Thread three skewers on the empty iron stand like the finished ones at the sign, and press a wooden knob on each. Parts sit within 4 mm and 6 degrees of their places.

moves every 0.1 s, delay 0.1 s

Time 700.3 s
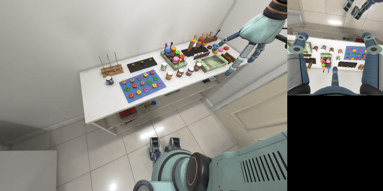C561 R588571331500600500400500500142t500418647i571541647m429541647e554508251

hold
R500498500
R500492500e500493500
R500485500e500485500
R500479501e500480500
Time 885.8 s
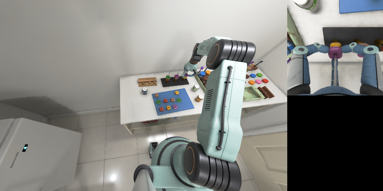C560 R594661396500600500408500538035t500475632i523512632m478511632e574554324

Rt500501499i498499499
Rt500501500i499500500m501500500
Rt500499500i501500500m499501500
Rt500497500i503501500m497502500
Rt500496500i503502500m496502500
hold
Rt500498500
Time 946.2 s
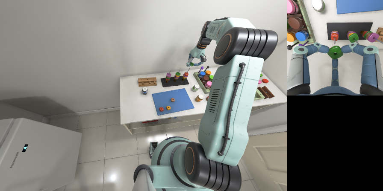C560 R593631397500600499408500539035t500475632i522513632m478512632e572542317

hold
hold
R502508498
R503516496
R502518497
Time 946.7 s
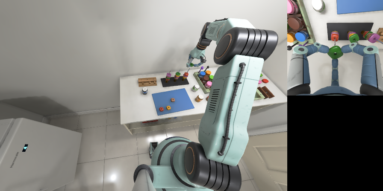C560 R593634397500600499408500539035t500475632i523513632m478512632e572542317

R501514499
R500512500
R500511500
R500511500
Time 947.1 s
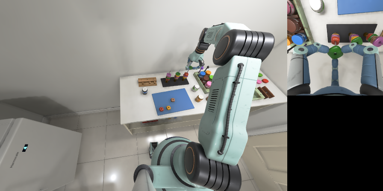C560 R594640396500600500408500539035t500475632i523513632m478512632e573544318

R500511500
R500511500
R499513500
R499517500
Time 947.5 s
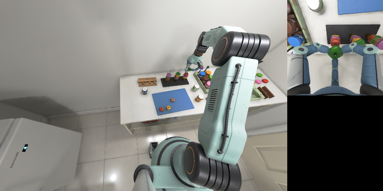C560 R594645396500600500408500539035t500475632i523513632m478512632e573546319

R500521499
R500519499
R500515500
R500510500
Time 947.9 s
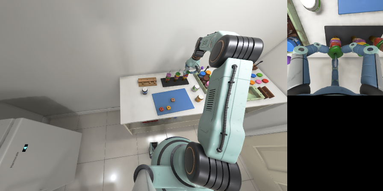C560 R594653396500600499408500539035t500475632i523513632m478512632e573549321

R500505500
R500502500
hold
hold
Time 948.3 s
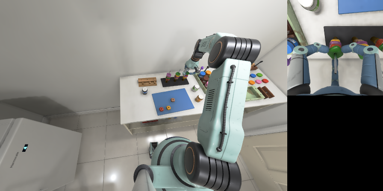C560 R594655396500600500408500539035t500475632i523513632m478512632e574551322

hold
Rt500501500i499499500m501499500
Rt500500501i499500500m501500500
Rt500498500i502501500m498501500
Rt500496500i504502500m496502500
Rt500496499
Ri502501500
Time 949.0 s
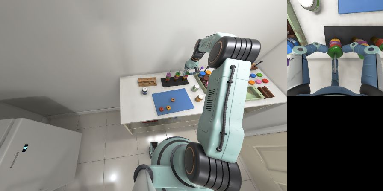C560 R594655396500600500408500539041t500472633i525514632m476514632e574551322

Rt500499500m499501500
Ri500501500
hold
hold
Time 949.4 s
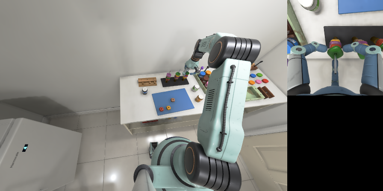C560 R594655396500600500408500539044t500470633i526515632m474515633e574551322

R500495500
R500487500
R499477498
R497468496
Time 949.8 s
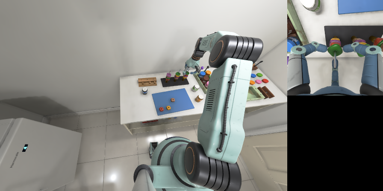C560 R594651396500600500408500539044t500470633i526515633m474515633e573549321

R493465489500499500500
R487467479500498500500
R481480469500498500500
R478499462500498500500
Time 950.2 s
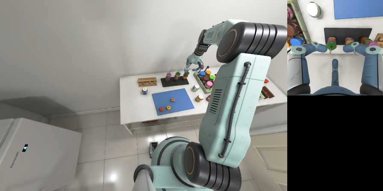C560 R589637389500600500407500537044t500470633i526515633m474515633e571538315

R476513460500497500500
R475520459499497500500
R475522460499497500500
R475523460
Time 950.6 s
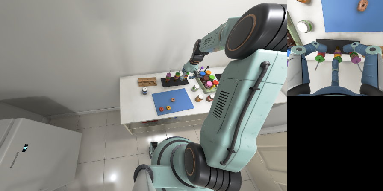C560 R579643372500600500406500533044t500470633i526515633m474515633e565526306

R476522460500498501500
R476522460500497501500
R476522461499497500500
R476522461499498500500
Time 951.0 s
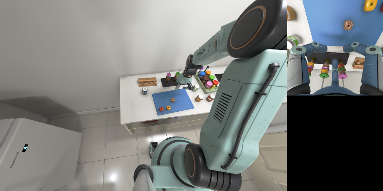C560 R568652355500600501405500530044t500470633i526515633m474515633e561522301

R475522460500498500500
R476522460500497500500
R477521462
R478520465500498501500
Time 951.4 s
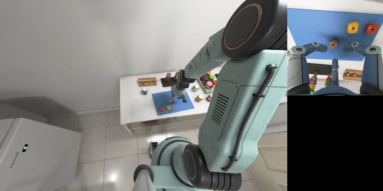C560 R558662337500600501403500526044t500470633i526515633m474515633e556520300

R481517470500498501500
R486513476499498500500
R490509484
R494505490
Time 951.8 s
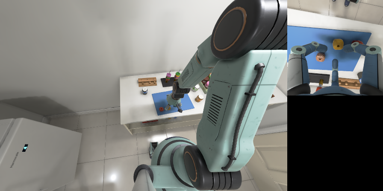C560 R551669325500600500403500524044t500470633i526515633m474515633e552522302

R497502495
hold
R500501500
hold
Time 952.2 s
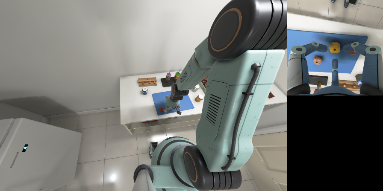C560 R549670324500600500403500524044t500470633i526515633m474515633e551522302

hold
hold
R500504500
R500509501
R501514501500499500500
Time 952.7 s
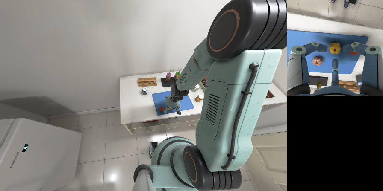C560 R549671324500600500403500524044t500470633i526515633m474515633e551523303

R501516500
R500512500
R500506500
R500502500
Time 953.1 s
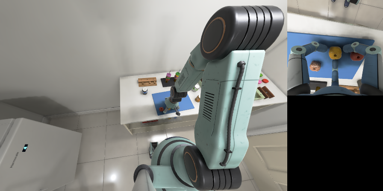C560 R550676324500600500403500523044t500470633i526515633m474515633e551528308

R500501500
hold
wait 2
Rt500506500i496497500m504497500
hold
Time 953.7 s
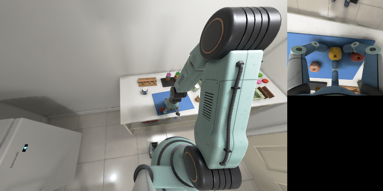C560 R550677324500600500403500523044t500470633i526515633m474515633e551528309

Rt500505500i496497500m504498500
Rt500504500i496498500m505498500
Ri496498500m504498500
Rt500503500i496498500m504497500
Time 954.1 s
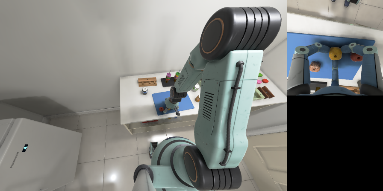C560 R550677324500600500403500523032t500477633i521512633m479512633e551528309

Rt500499499i498499499m502499499
Rt500501498i495498497m504498497
R500498500
R500493500t500504498i495497497m505497497
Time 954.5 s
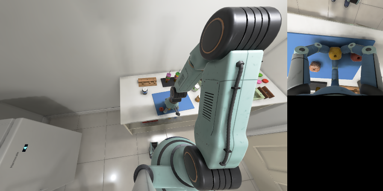C560 R550677324500600500403500523030t500476632i520511632m480511632e551528309

R500486503i495497498
R500480509500501500500t500503499
R501476520500502500500
R502474531500503500500
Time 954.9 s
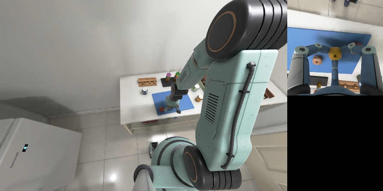C560 R550670327500600500403500524030t500477632i520511632m480511632e551524304

R503473540500503500500
R503473545500503500500
R503472547500503500500
R503472548500503500500
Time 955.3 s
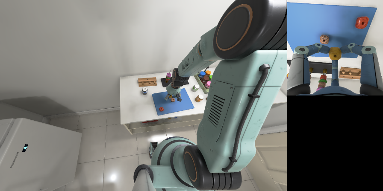C560 R551658344500600500404500528030t500477632i520511632m480511632e552520300

R503473547500503500500
R503473547500503500500
R503473547500503500500
R503473547501504500500
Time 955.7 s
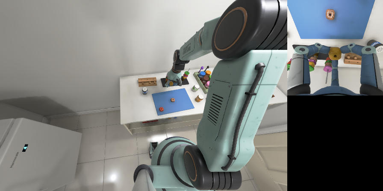C560 R552646365500600500405500532030t500477632i520511632m480511632e553522302

R503475545501503500500
R502477541500503500500
R502480536
R502484528501502500500
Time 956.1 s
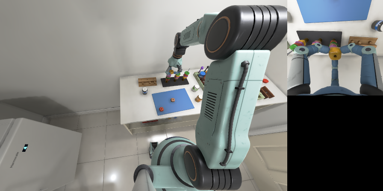C560 R553635383500600499407500537030t500477632i520511632m480511632e553527308

R501488520
R500493512i496496498m504498499
R500497506
hold
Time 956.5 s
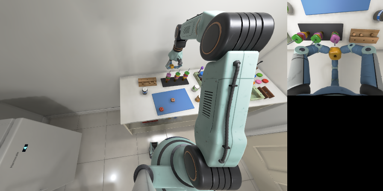C560 R554631391500600500407500538030t500477632i520511632m480511632e553531312

Ri496497498
Rt500502499i497498498m503499499
hold
hold
R501506499
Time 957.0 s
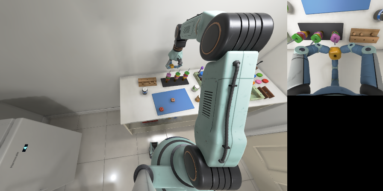C560 R554631391500600500407500538030t500476632i520510632m481511633e553532312

R501512498
R501514498
R500513499
R500512500
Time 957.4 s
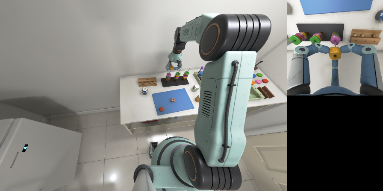C560 R554635391500600500407500538030t500476632i521510632m481511633e554533313

R500511500
R500510500
R500511500
R500514500
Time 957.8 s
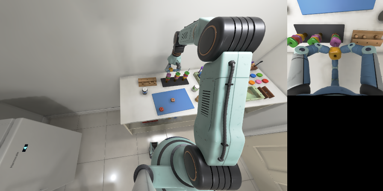C560 R554640390500600500407500538030t500476632i521510632m481511633e554534314

R499517500m502498498
R499518500
R499518500
R500513500
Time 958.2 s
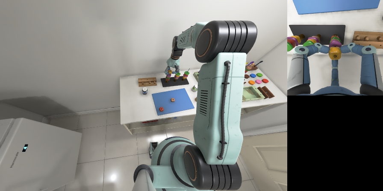C560 R554647390500600500407500538030t500476632i520510632m480511632e554538317

R500508500
R500504500
hold
hold
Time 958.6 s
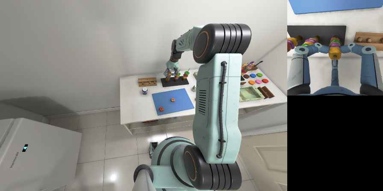C560 R554651390500600500407500538030t500476632i520510632m480510632e554539318

hold
Rt500501499i498499499m501499499
Rt500501500i499500500m501500500
Rt500498500i502501500m498501500
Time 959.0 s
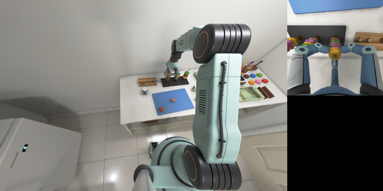C560 R554651391500600500407500538030t500476632i520511632m480510632e554539318

Rt500496500i504502500m496502500
Rt500493501i506504500m493504500
Rt500494500m495504500
Rt500497500
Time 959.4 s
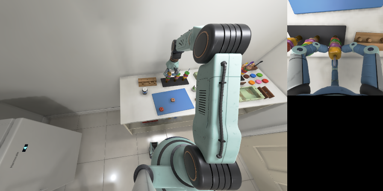C560 R554651391500600500407500538041t500471633i525513633m475513632e554539318

Ri501501500
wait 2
R500495500
R500487500
R500477497
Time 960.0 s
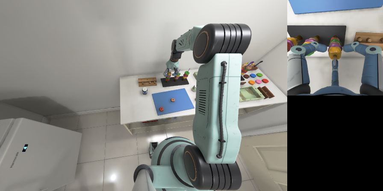C560 R554650391500600500407500538045t500469633i527515633m473515633e554539318

R499469494
R496470485
R492478472
R489493462
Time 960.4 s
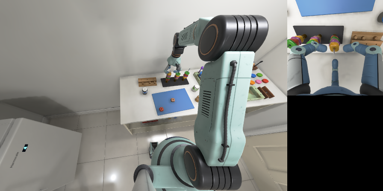C560 R553639387500600501407500538045t500469633i527515633m473515633e553532312

R488508457
R489519456499501500500
R489524457
R489525458
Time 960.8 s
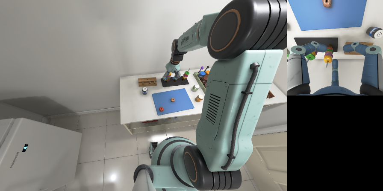C560 R548641370500600501408500538045t500469633i527515633m473515633e551522302

R488525458
R488525458
R489525458
R489525458
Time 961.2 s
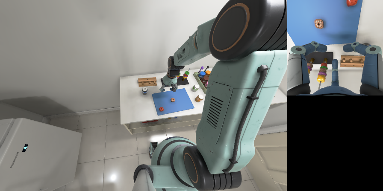C560 R543652352500600500408500539045t500469633i527515633m473515633e548519299

R489525458
R489523460
R490521463
R492519468
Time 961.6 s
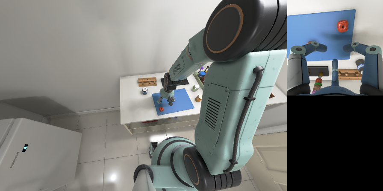C560 R538662333500600500408500539045t500469633i527515633m473515633e545520299

R493515474
R495510482
R497506490
R499504495
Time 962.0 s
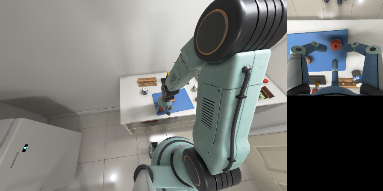C560 R535669322500600500408500539045t500469633i527515633m473515633e542522301

hold
hold
hold
hold
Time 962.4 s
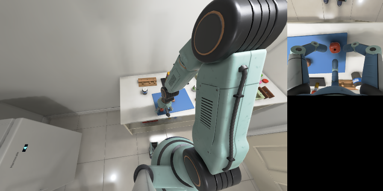C560 R535670321500600500408500539045t500469633i527515633m473515633e541522301

hold
R500505500
R500510501
R500514501500499500500
R500516500
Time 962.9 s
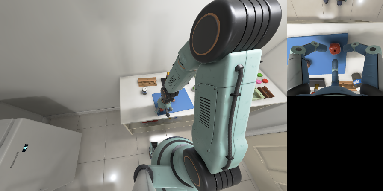C560 R535672321500600500408500539045t500469633i527515633m473515633e541524303

R500512500
R500506500
R500502500
hold
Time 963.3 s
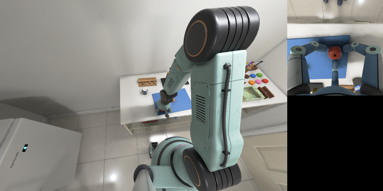C560 R535677321500600500407500538045t500469633i527515633m473515633e540528307

hold
R500500500
hold
hold
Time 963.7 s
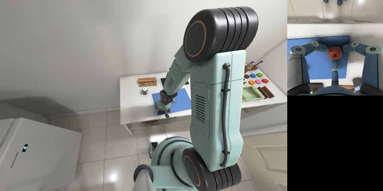C560 R535677321500600500407500538045t500469633i527515633m473515633e540528307

Rt500503500i495498500m504498500
hold
Rt500504500i495498500m504498500
Rt500505500i496497500m504497500
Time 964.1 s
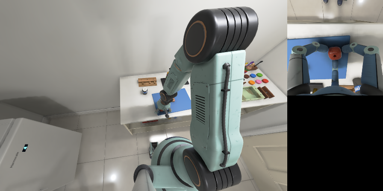C560 R535677321500600500407500538039t500472633i523513633m476514633e540528307

Rt500505500i496497500m504497500
Rt500504500i496497500m504498500
Rt500498500i500500499m502499500
Rt500500499i497498498m503499498
Rt500502498i495497497m504497497
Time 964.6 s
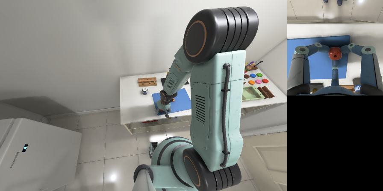C560 R535677321500600500407500538031t500475633i520512633m480512633e540528307

Rm504498497
R500498500t500504499i495497498m505498498
R500493500t500503499
R502487503
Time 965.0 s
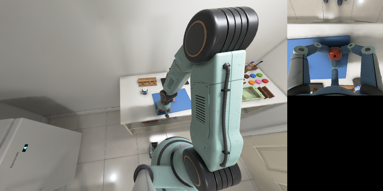C560 R535677321500600500407500538030t500475632i519511632m480511632e540528307

R505481509m503498499
R510477518t500502499i496498498m502499499
R515475529
R520476538m503499499
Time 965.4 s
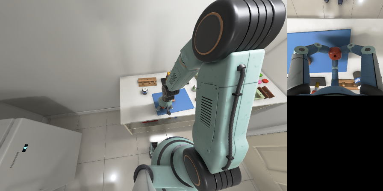C560 R537669325500600500407500538030t500476632i519511633m481511632e543522302

R523476543
R524476544
R523476544500500500500
R523477544
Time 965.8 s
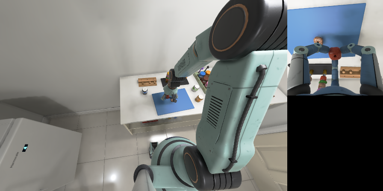C560 R547658343500600500407500538030t500476632i519511633m480511632e550520299

R524477545i496498498m504499498
R523477544
R523477543
R523477544i495498497m504498498
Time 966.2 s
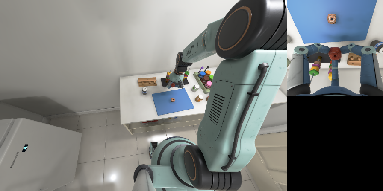C560 R557648362499600499407500538030t500476632i519511633m480511632e555522302

R523477544
R522478542
R521479538
R518482533t500503499i495497498
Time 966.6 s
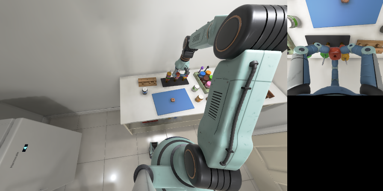C560 R566638380499600499407500538030t500476632i519511632m480511632e559528308

R514486527
R510491519
R506494511
R502497505
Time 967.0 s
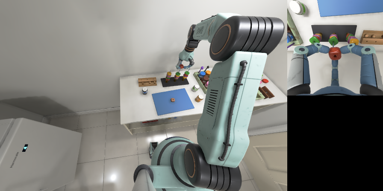C560 R573632392499600499407500538029t500476632i519511632m480511632e562534313

R500499502
hold
hold
hold
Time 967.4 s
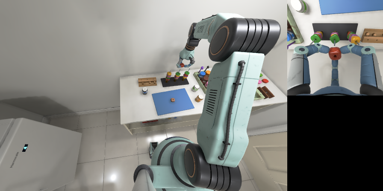C560 R574631394500600500407500538029t500476632i519511633m480511632e563535314

hold
R501506500
R502511500
R501514500
R500513500
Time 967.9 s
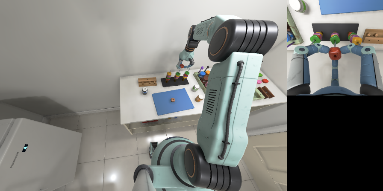C560 R574634394500600500407500538029t500476632i519511633m480511632e563536315

R500513500
R500511500
R500510500
R500511500
